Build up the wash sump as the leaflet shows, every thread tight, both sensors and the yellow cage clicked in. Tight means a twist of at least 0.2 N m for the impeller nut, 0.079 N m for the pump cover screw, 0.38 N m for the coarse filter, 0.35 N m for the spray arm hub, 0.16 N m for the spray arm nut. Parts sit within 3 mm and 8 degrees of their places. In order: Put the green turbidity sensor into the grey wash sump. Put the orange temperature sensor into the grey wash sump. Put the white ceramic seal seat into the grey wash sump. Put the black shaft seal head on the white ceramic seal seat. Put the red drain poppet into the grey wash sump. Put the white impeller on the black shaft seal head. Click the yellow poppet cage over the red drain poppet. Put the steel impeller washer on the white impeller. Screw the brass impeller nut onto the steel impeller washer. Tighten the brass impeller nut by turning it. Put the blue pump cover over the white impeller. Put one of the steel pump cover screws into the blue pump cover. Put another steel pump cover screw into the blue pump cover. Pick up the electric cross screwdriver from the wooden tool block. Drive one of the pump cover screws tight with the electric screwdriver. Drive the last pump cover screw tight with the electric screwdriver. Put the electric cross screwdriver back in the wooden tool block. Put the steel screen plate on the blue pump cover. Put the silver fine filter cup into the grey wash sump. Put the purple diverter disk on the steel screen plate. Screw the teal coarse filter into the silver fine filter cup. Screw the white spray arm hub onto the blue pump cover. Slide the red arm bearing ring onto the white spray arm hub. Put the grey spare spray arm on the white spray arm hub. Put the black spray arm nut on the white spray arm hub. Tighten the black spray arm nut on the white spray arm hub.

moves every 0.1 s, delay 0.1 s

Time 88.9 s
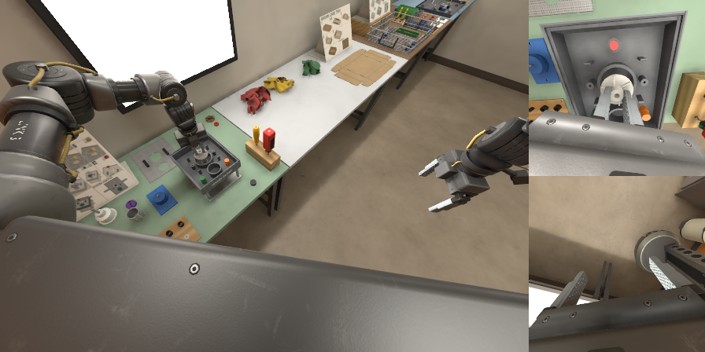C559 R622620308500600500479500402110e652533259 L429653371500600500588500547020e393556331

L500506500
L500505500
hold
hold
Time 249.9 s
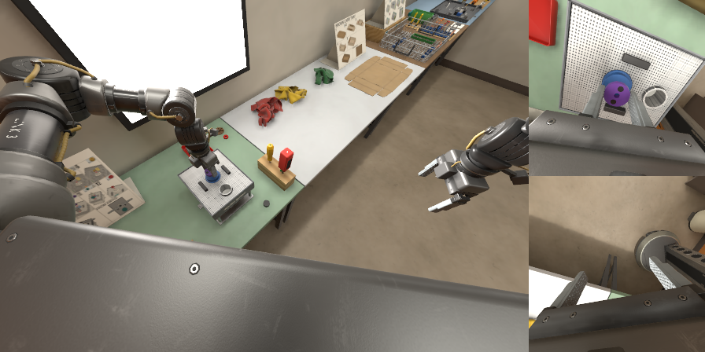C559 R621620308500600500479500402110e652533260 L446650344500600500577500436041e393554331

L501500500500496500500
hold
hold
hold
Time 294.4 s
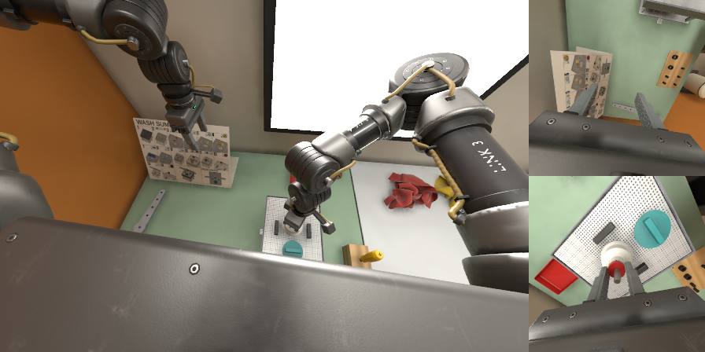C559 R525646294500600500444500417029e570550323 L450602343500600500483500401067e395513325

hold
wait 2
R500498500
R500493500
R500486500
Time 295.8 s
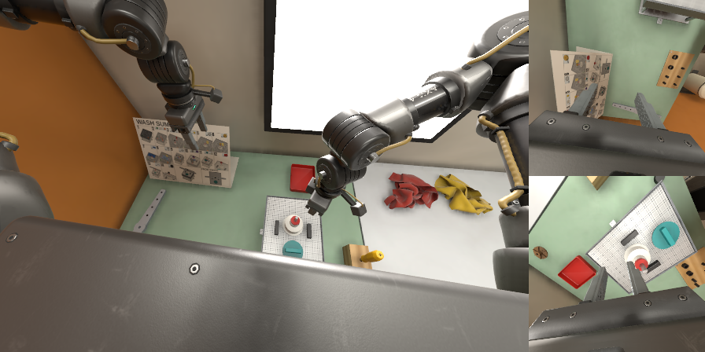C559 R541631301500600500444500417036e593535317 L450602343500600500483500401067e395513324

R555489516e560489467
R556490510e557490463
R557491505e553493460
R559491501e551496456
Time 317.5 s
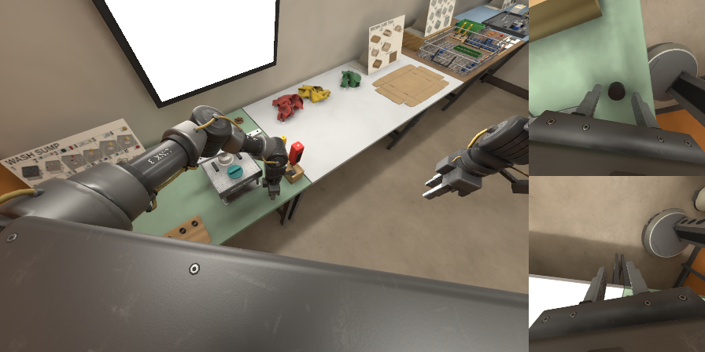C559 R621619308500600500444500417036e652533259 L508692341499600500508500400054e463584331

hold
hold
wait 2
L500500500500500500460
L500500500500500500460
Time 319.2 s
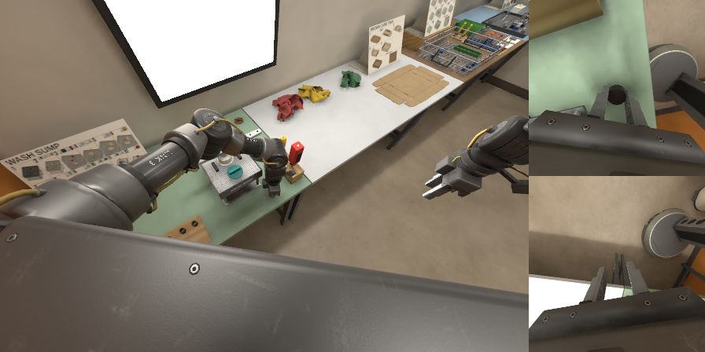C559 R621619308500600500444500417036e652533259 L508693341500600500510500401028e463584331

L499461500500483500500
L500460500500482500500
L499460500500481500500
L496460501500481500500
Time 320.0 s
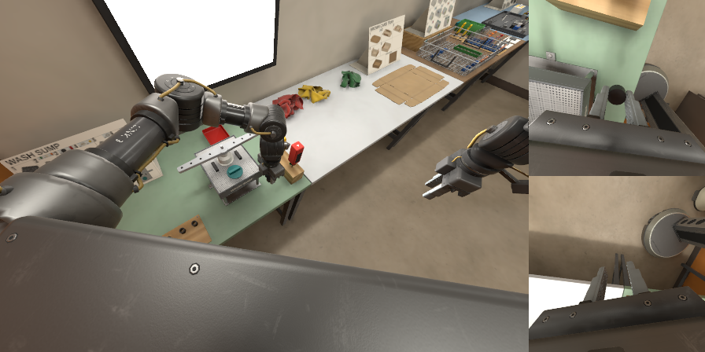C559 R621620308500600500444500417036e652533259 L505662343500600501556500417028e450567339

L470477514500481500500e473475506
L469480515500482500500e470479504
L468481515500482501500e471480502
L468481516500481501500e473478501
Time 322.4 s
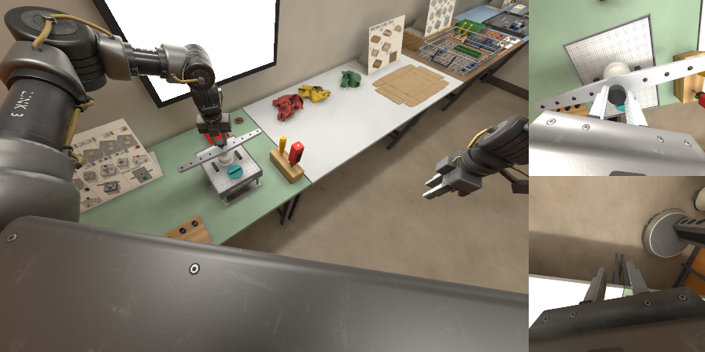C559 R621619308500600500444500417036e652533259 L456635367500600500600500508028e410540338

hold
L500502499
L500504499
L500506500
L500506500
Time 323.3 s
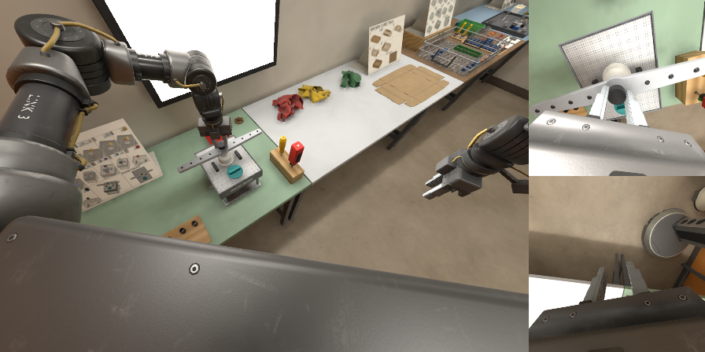C559 R621619308500600500444500417036e652533259 L456639367500600500600500508028e410542338

hold
hold
L500502500500520500500
L500502500500541500500
L500502500500552500500
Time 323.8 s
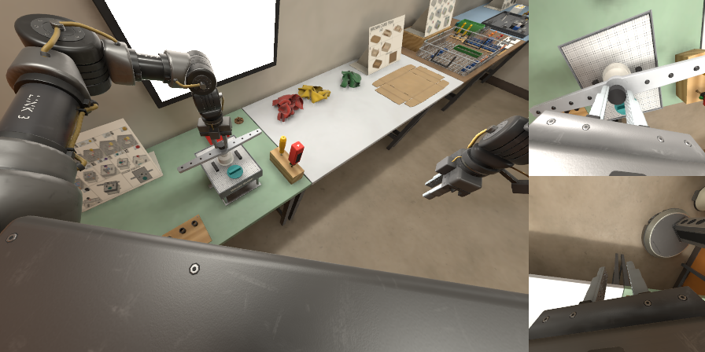C559 R621619308500600500444500417036e652533260 L456639368500600500600500499028e410542338

L500502500500554500500
L500502500500554500500e505488500
L500502500500554500500
L500502500500553500500
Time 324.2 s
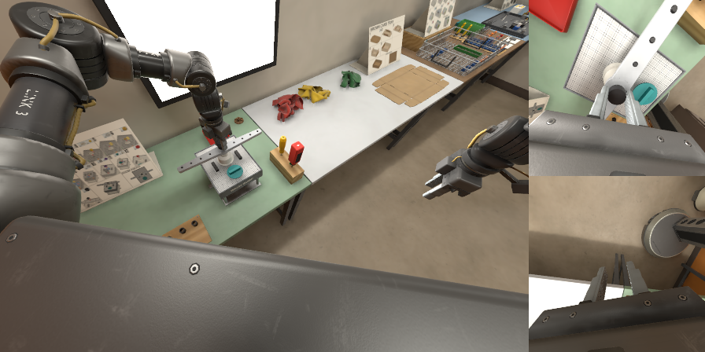C559 R621619308500600500444500417036e652533260 L456639368500600500580500439028e412538338

L500502500500553500500e501498500
L500502500500553500500
L500502500500554500500e498503500
L500502499500554500500
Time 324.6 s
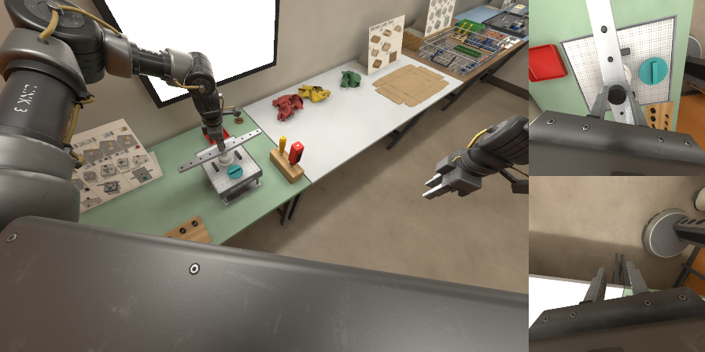C559 R621619308500600500444500417036e652533260 L456639368500600500509500400028e413536338

L500502499500553500500
L500502499500553500500
L500502499500550500500
L500502499500533500500
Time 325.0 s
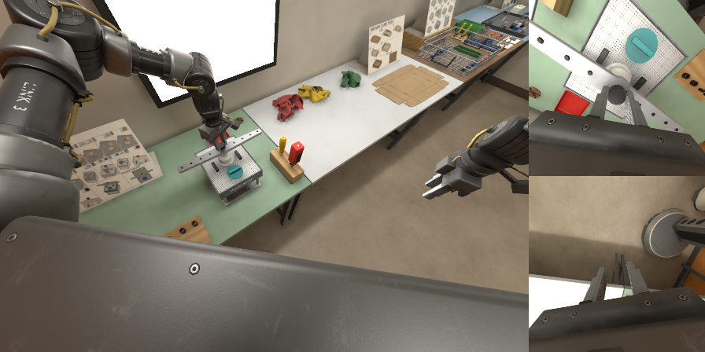C559 R621619308500600500444500417036e652533259 L456639367500600500446500416028e414534338

L500502499500514500500
hold
hold
L500501500500500500510
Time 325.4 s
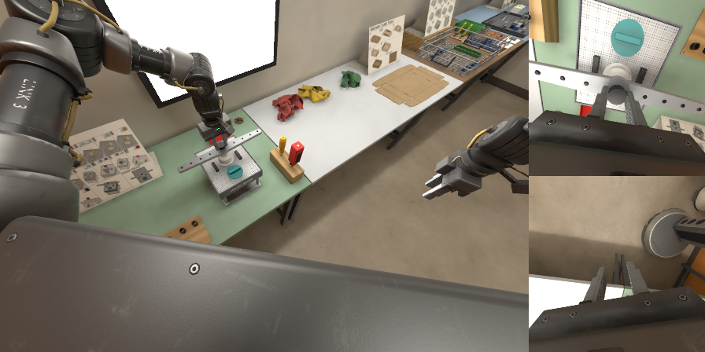C559 R621619308500600500444500417036e652533259 L456639367500600500418500442028e415533338

L500500500500497500500
L500500500500478500500
L500500500500457500500
L499500500500445500500
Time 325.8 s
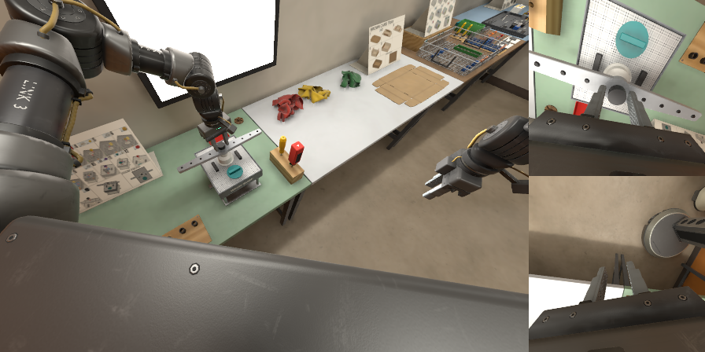C559 R621619308500600500444500417036e652533259 L456639367500600500431500427038e415533338

L499500500500444500500
L500499500500443500500
L500500499500443500500
L500500500500443500500e496509500
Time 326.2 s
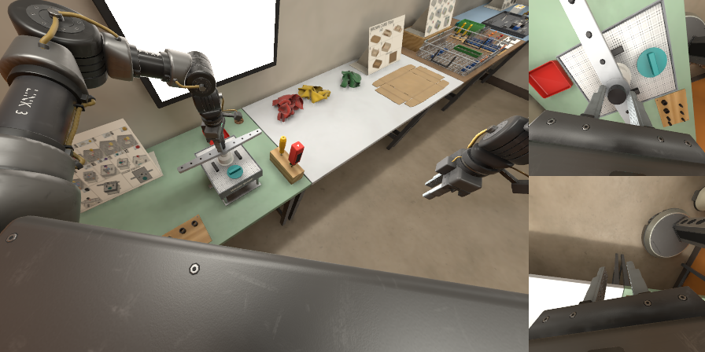C559 R621619308500600500444500417036e652533259 L456639367500600500505500400038e412538338

L500500500500443500500
L501500500500443500500
L500501499500443500500
L500500500501443500500
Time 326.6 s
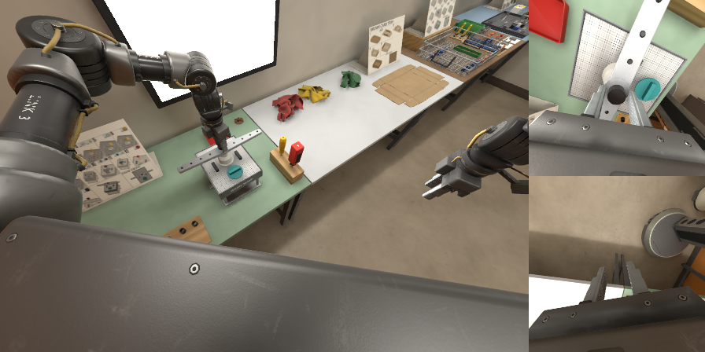C559 R621620308500600500444500417036e652533259 L456639367500600500575500434038e410543338

L500500500500444500500e496507500
L500500500500443500500e501499500
L500500500500443500500
L500500500500443500500e500498500
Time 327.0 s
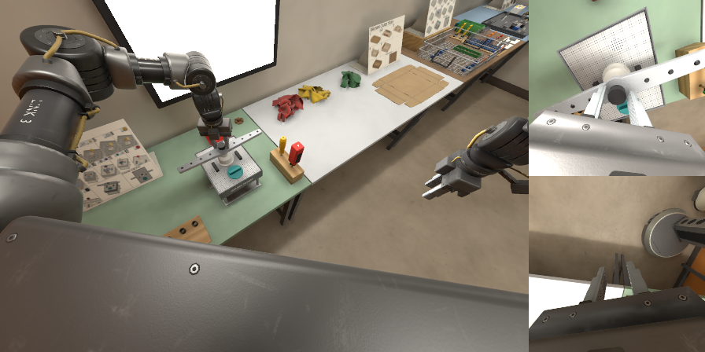C559 R622619308500600500444500417036e652532259 L456639367500600500600500509038e409545338

L500499500500443500500
L500500500500443500500e500502500
L500500499500443500500e501499500
L499500500500443500500
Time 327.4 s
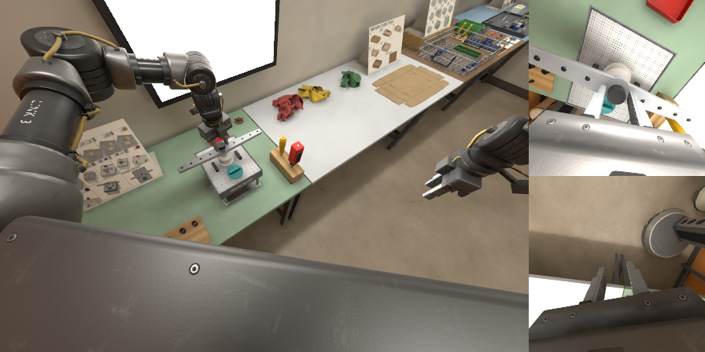C559 R621619308500600500444500417036e652532259 L456639368500600500563500578038e409546338

L500500500500443500500e502498500
L500500500500442500500e501499500
L500499500500443500500e502500500
L500499500500443500500e499498500
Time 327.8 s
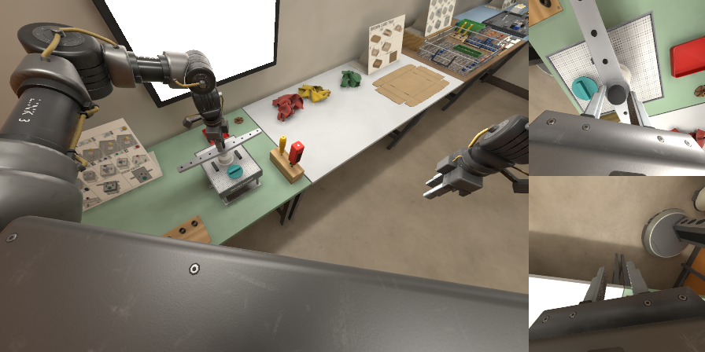C559 R621619308500600500444500417036e652532259 L456638367500600500487500599038e409544338

L500500500500443500500
L500501499500443500500e499500500
L500500500500442499500e499497500
L500499500500443500500
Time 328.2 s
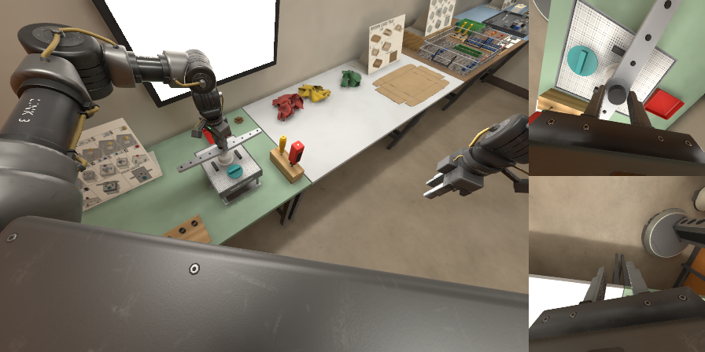C559 R621619308500600500444500417036e652532259 L456638367500600500419500559038e409545338

L500500500500447500500
L499502499500466500500
L499500500500486499500
hold
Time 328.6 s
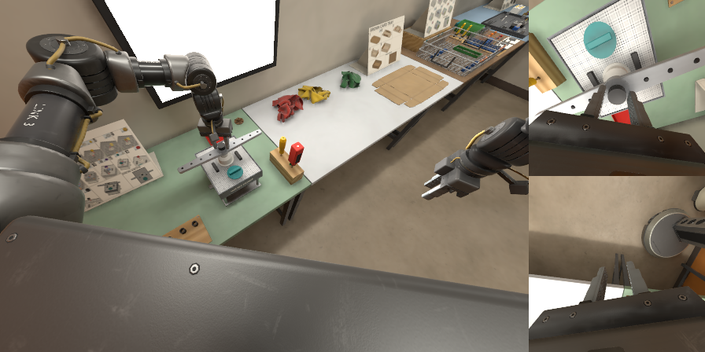C559 R621620308500600500444500417036e652533260 L456640368500600500400500502038e408548338

hold
hold
L500500500500501500461
hold
hold
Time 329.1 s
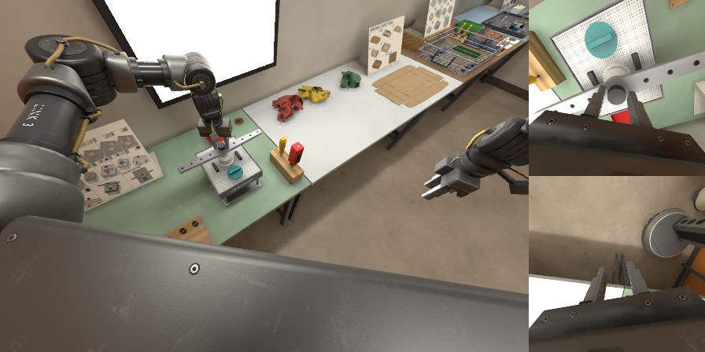C559 R621620308500600500444500417036e652533260 L456640367501600500400501501038e408549338

hold
L500500500500512500500
L500500500500533501500
L500500500500549501500e503489501
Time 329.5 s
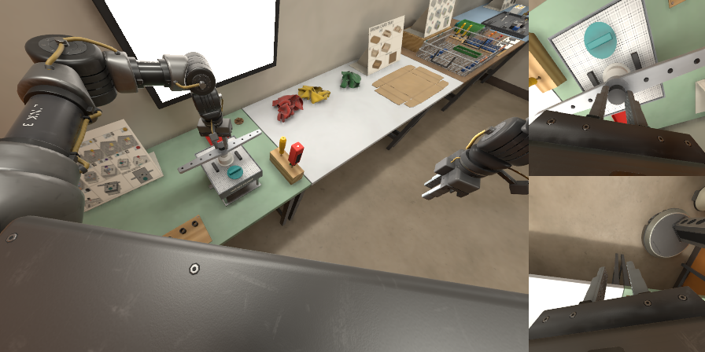C559 R621620308500600500444500417036e652533260 L456640367501600500400501503029e408548338

L500500500500556500500
L500500500500556500500
L500500500500556500500e506489501
L500500500500557500500
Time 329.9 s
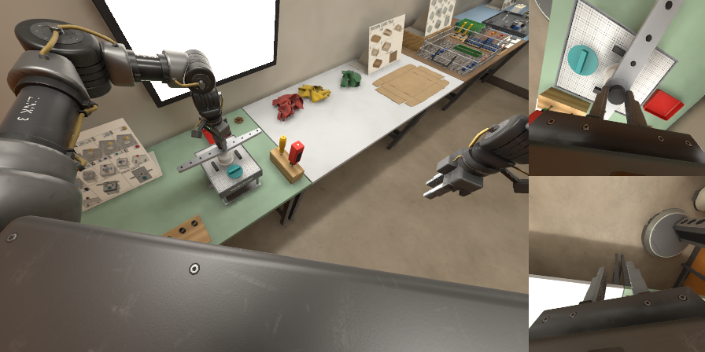C559 R621619308500600500444500417036e652532259 L456638367500600500431501572029e409543338

L500500500501557500500
L500500500501556500500e505488500
L500500500500557500500
L500500500500557500500
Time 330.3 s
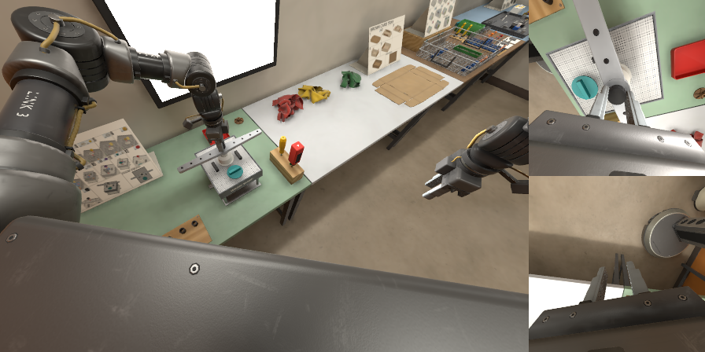C559 R621620308500600500444500417036e652533260 L456639367500600500504500600029e411539338

L500500500501556500500
L500500500501556500500e502496500
L500500500500557500500e499502500
L500500500500557500500
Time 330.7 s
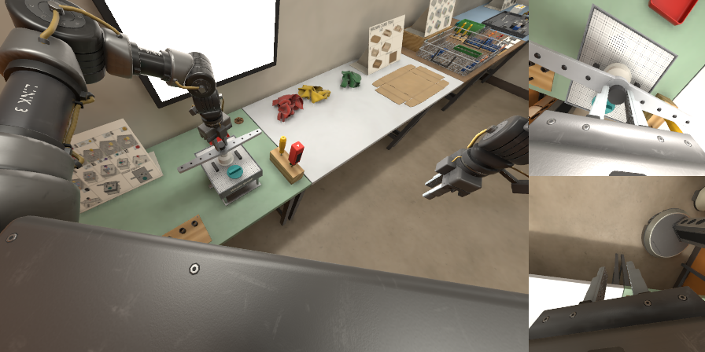C559 R621619308500600500444500417036e652533259 L456639367500600500568500574029e413536338

L500500500500557500500e500499500
L500500500500556500500e499500500
L500500500500556500500e499502500
L500500500500557499500e499502500
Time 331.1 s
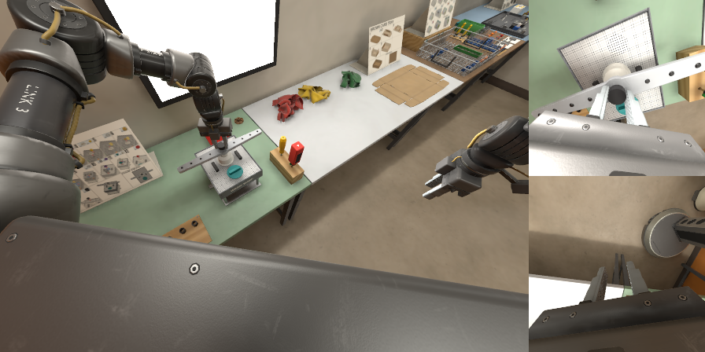C559 R621620308500600500444500417036e652533259 L456639367499600500600501492029e414536338

L500500500500557499500
L500500500500557500500e500500500
L500500500500557500500
L500500500500557500500e499503500
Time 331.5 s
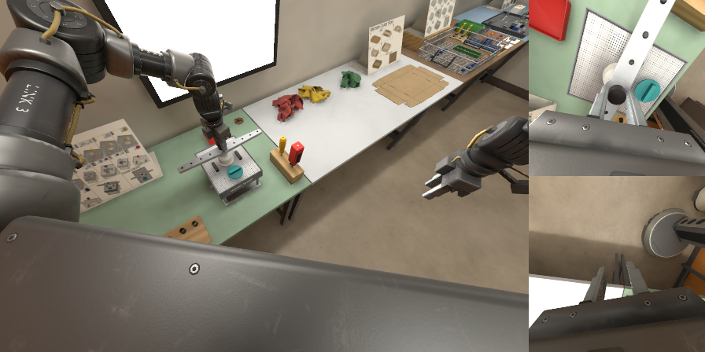C559 R621620308500600500444500417036e652533260 L456639368500600500563500423029e414536338

L500500500500557500500
L500500500500557500500e498503500
L500500500500556500500
L500500500500556500500
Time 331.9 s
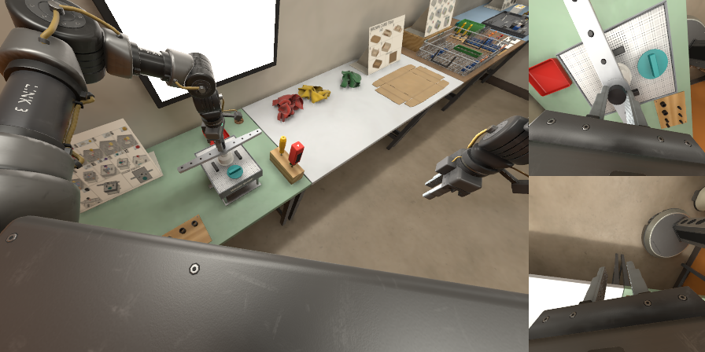C559 R621619308500600500444500417036e652533259 L456639367500600500498500400029e413536338

L500500500500557500500
L500500500500545500500
L500500500500523500500
hold
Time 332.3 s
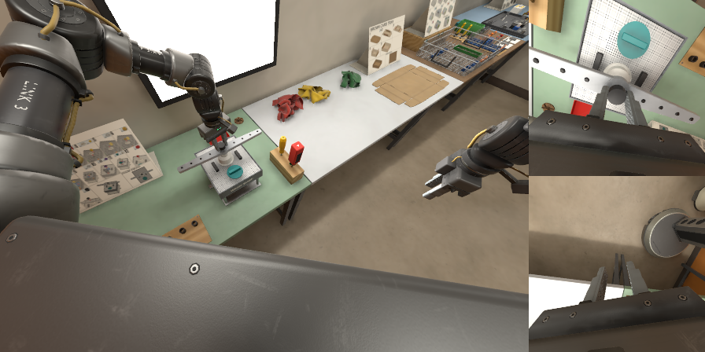C559 R621619308500600500444500417036e652533260 L456639368500600500428500431029e415534338

L500500500500501500500
hold
L500500500500500500510
hold
hold
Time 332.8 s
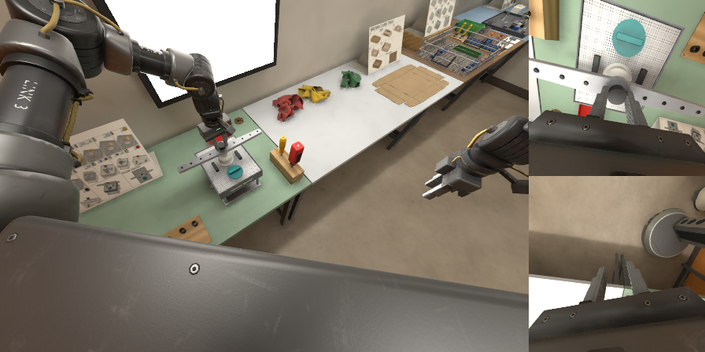C559 R621619308500600500444500417036e652533259 L456639367500600500420500440029e415533338

hold
L500500499500496500500
L500500499500478500500
L500500500500457500500
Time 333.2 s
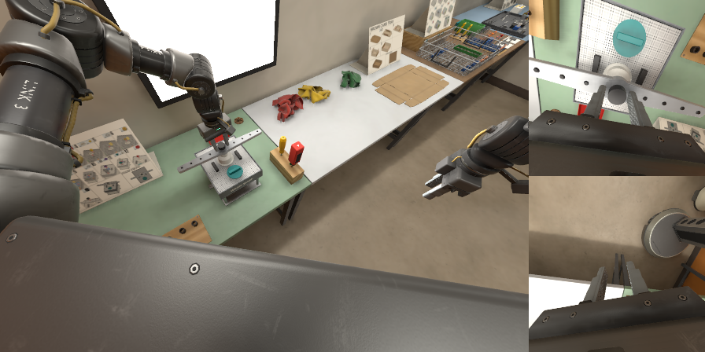C559 R621619308500600500444500417036e652533259 L456639367500600500421500438039e415533338

L499500500500446500500
L499500500500443500500
L500500500500444500500
L500500500500444500500e496509500
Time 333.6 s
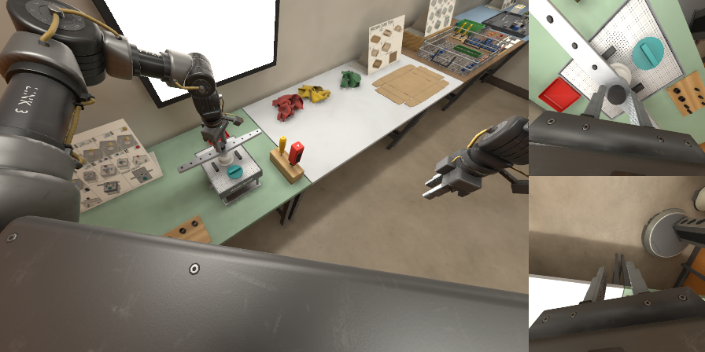C559 R621619308500600500444500417036e652533259 L456639367500600500468500405039e412538338

L500500500500444500500
L501500500500444500500
L500500500500443500500
L499500500500443500500
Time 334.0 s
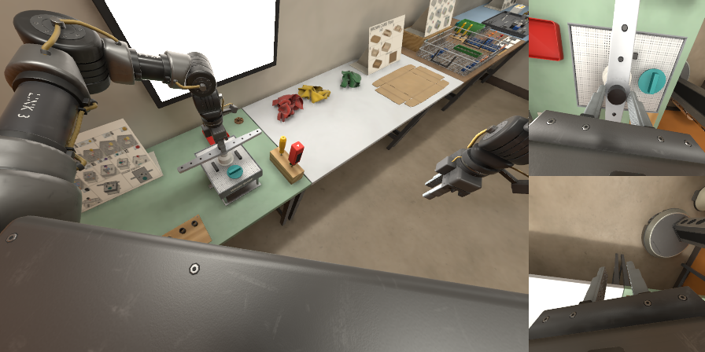C559 R621619308500600500444500417036e652533259 L456639367500600500545500411039e411542338

L499500500500442500500
L500500499500443500500e497506500
L501500500500444500500e502499500
L501500500500443500500
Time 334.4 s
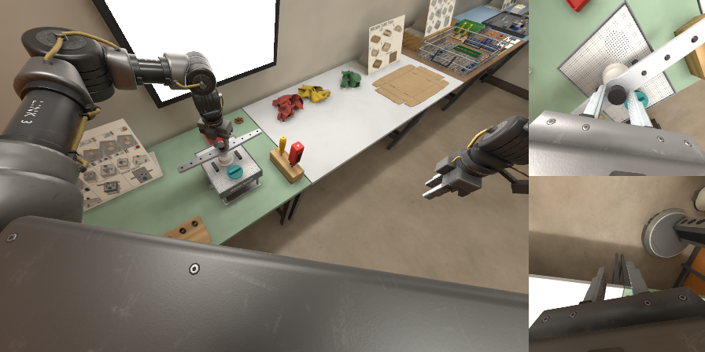C559 R621620308500600500444500417036e652533259 L456639367500600500598500481039e409546338

L500500499500444500500e499498500
L500499500500443500500
L499500500500443500500e500499500
L499501500500443500500e501498500
